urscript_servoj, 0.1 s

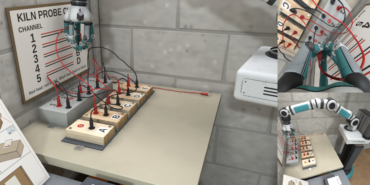R joints -9 53 51 6 72 13, 771 134 249, 4 10 -99, 99 -11 3, 2, tips 0 -9 145, 9 -3 144, 5 7 143, -5 7 144, -21 -6 144. Torso joints 767. Base. Camera 34 858 468, 50 -78 -38, -84 -54 0
servoj([-0.1527, 0.9273, 0.8961, 0.0961, 1.2639, 0.2349])
rq_move(252)
set_thumb([0.000, -0.009, 0.145])
set_index([0.009, -0.003, 0.144])
set_middle([0.005, 0.007, 0.143])
set_ring([-0.005, 0.007, 0.144])
set_little([-0.021, -0.006, 0.144])
set_torso([0.767])
set_base([0.000, 0.000, 0.0000])

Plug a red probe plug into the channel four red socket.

servoj([-0.1068, 0.9756, 0.8464, 0.0965, 1.2379, 0.3942])
rq_move(255)
set_thumb([0.000, 0.002, 0.137])
set_index([-0.007, 0.002, 0.133])
set_middle([-0.004, -0.005, 0.133])
set_ring([0.005, -0.007, 0.132])
set_little([-0.006, -0.003, 0.136])
set_base([0.000, 0.000, -0.0001])
